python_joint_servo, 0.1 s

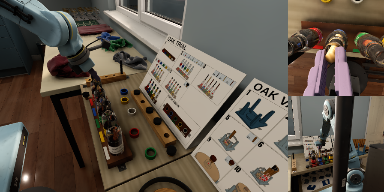R joints -62 18 -64 121 31 38 126, 509 77 189, 41 11 -91, 27 -96 1, 12. Torso joints 406. Base. Camera 460 -444 477, 33 73 -60, 91 -41 1
arm.servo_j([-1.091, 0.305, -1.120, 2.108, 0.546, 0.659, 2.194])
arm.gripper.move(0.012)
torso.move(0.406)
base.move(0.000, 0.000, 0.000)

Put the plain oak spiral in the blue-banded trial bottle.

arm.servo_j([-1.090, 0.306, -1.119, 2.108, 0.547, 0.659, 2.193])
arm.gripper.move(0.023)
